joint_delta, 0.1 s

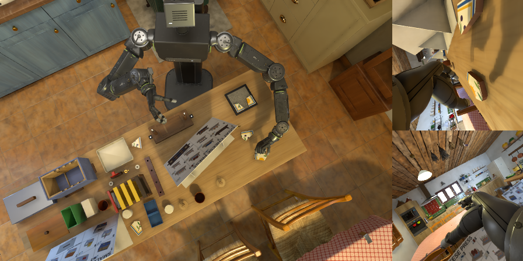R joints 74 35 -37 129 35 -66 119, 489 -23 1331, 37 92 -11, 90 -32 29, 81, tips 13 -10 103, 18 89 104, 3 90 105, -11 90 102, -24 88 86. L joints 62 68 -76 59 152 -43 -148, 618 478 899, 79 10 -61, -13 99 0, 34, tips 13 -7 104, 13 -72 106, 5 -36 62, -9 -34 56, -18 -33 49. Torso joints 699. Base. Camera 722 93 2203, -17 -1 -98, -4 100 0

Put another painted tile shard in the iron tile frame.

R498501500501499501500500 L455480559474473489497521t500516500i500485499m500500500r500500500l500500500 T501 B500500500
